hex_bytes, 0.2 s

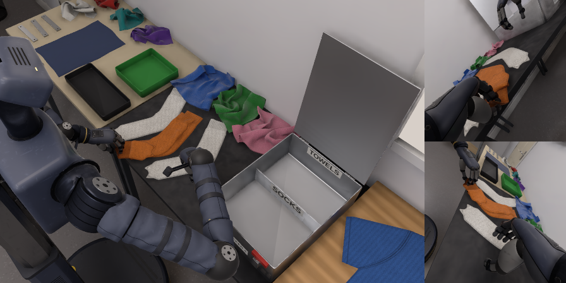R -95 1158 765, 0 100 0, -37 0 93, 53, tips 15 13 124, 21 81 125, 4 81 125, -12 81 122, -27 82 109. L -385 1248 921, 30 95 7, -92 31 -23, 0, tips 15 -41 122, 21 -55 124, 4 -55 124, -13 -53 122, -28 -55 109. Base. Camera 2062, -1 79 61, 100 1 0

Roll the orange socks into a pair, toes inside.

80080080080080080073F8008008008008008008008008008008008008008008007FA7E27FA72D7E9800FFF8087C67DC8008237F28028157F88008008007FF80F800800800800
